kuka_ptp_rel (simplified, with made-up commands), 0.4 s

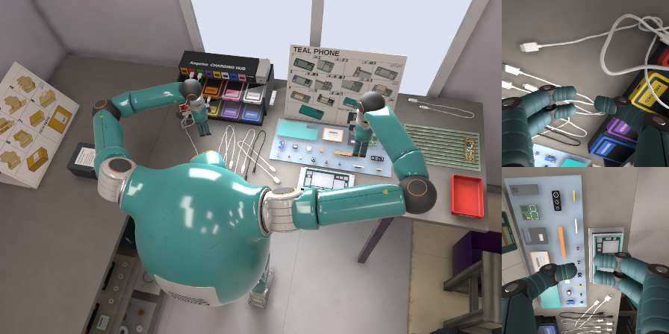R joints 48 99 -40 113 -80 86 29, 360 -428 193, -1 1 -100, -100 -1 1, 18, tips 0 -18 129, 12 17 130, -12 17 131. L joints 68 51 -59 111 -103 94 93, 411 146 98, 1 -1 -100, 92 38 1, 20, tips 0 19 130, 12 -18 131, -12 -18 131. Torso joints 486. Base. Camera -354 -322 1348, 44 18 -88, 21 -97 -9

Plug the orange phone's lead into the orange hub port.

R: GRIP(18.4)
L: PTP_REL {A1 -2.53, A2 3.53, A3 -2.43, A4 8.36, A5 -0.41, A6 -3.32, A7 -27.06}
L: GRIP(20.1)
